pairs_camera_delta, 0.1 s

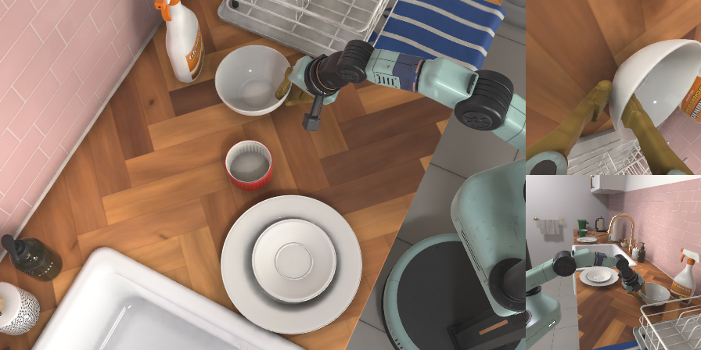R 47 -155 1168, -45 12 88, -79 -51 -34, 6. Camera 1992, -5 -37 -93

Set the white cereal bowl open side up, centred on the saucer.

position x=+4 y=-11 z=-37 rotation rx=+0.2 ry=-0.3 rz=+0.1 grip=-6
